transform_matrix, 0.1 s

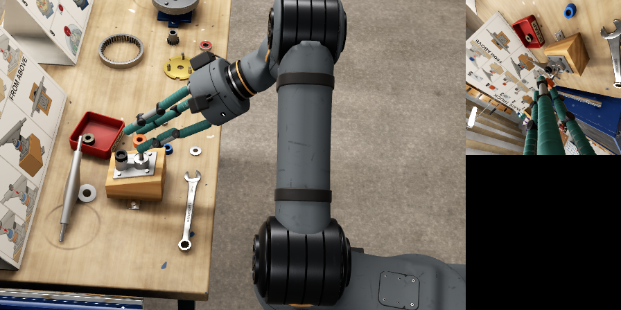R 465 -377 143, 81 13 -58, -57 -9 -82, 29. Camera 317 417 1076, -1 -63 -77, -100 -4 5
matrix: 0.159 -0.568 0.807 0.465 -0.987 -0.094 0.128 -0.377 0.003 -0.818 -0.576 0.143; gripper: 0.029

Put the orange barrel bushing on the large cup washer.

matrix: 0.159 -0.564 0.810 0.465 -0.987 -0.098 0.126 -0.377 0.008 -0.820 -0.573 0.138; gripper: 0.026
